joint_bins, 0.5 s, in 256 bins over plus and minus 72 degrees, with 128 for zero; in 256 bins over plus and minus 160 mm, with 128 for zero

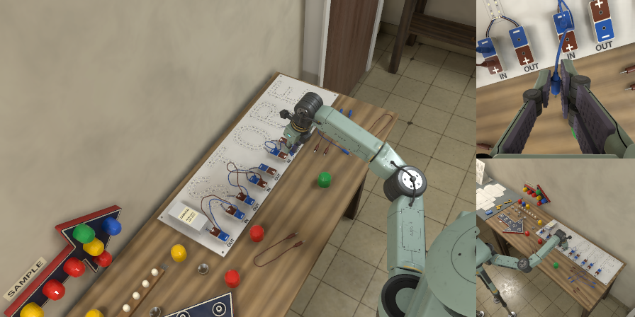R joints 75 100 -75 70 -86 93 14, 756 -386 932, 26 -1 -97, -29 -96 -7, 11. Torso joints 568. Base. Camera 296 473 2102, 40 -49 -78, -83 -54 -8

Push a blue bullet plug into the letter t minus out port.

135 108 132 158 106 86 121 21 134 128 128 128
